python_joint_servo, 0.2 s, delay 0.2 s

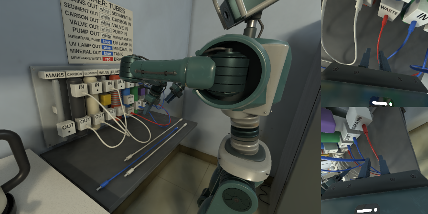R joints 50 76 -64 102 -78 40 -150, 498 -315 137, 47 50 -73, -13 -77 -62, 24. L joints 89 1 -104 84 -114 77 -85, 499 -58 123, 40 5 -92, 11 -99 -1, 24. Torso joints 484. Base. Camera -9 631 427, 49 -82 -30, -85 -52 4
right.servo_j([0.880, 1.333, -1.121, 1.786, -1.362, 0.705, -2.623])
right.gripper.move(0.024)
left.servo_j([1.549, 0.021, -1.819, 1.466, -1.992, 1.347, -1.482])
left.gripper.move(0.024)
torso.move(0.484)
base.move(0.000, 0.000, 0.000)

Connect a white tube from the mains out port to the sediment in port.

right.servo_j([0.826, 1.525, -1.167, 2.109, -1.759, 0.641, -2.054])
left.servo_j([1.553, 0.073, -1.832, 1.731, -1.999, 1.517, -1.090])
